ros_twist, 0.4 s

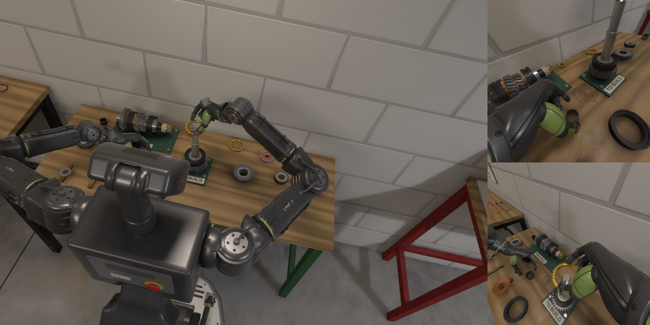R 474 12 1039, -21 47 -86, 90 44 2, 32, tips 15 15 125, 17 78 126, 6 45 62, -10 43 56, -22 42 51. L 425 204 840, -19 -48 -86, -93 37 -1, 31, tips 15 -15 124, 15 -79 126, 6 -44 74, -10 -40 66, -22 -39 60. Base. Camera -280 -214 1895, 60 3 -80, 20 -97 12

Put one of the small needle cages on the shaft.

right_twist: {linear: {x: 0.000, y: 0.000, z: -0.185}, angular: {x: 0.00, y: 0.00, z: 0.00}}
right_gripper: {position: 0.017}
right_thumb: {thumb_x: 0.000, thumb_y: 0.000, thumb_z: 0.000}
right_index: {index_x: 0.000, index_y: 0.000, index_z: 0.000}
right_middle: {middle_x: 0.000, middle_y: 0.000, middle_z: 0.000}
right_ring: {ring_x: 0.000, ring_y: 0.000, ring_z: 0.000}
right_little: {little_x: 0.000, little_y: 0.000, little_z: 0.000}
left_twist: {linear: {x: 0.000, y: 0.000, z: 0.000}, angular: {x: 0.00, y: 0.00, z: 0.00}}
left_gripper: {position: 0.031}
left_thumb: {thumb_x: 0.000, thumb_y: 0.000, thumb_z: 0.000}
left_index: {index_x: 0.000, index_y: 0.000, index_z: 0.000}
left_middle: {middle_x: 0.000, middle_y: 0.000, middle_z: 0.000}
left_ring: {ring_x: 0.000, ring_y: 0.000, ring_z: 0.000}
left_little: {little_x: 0.000, little_y: 0.000, little_z: 0.000}
cmd_vel: {linear: {x: 0.000, y: 0.000}, angular: {z: 0.000}}
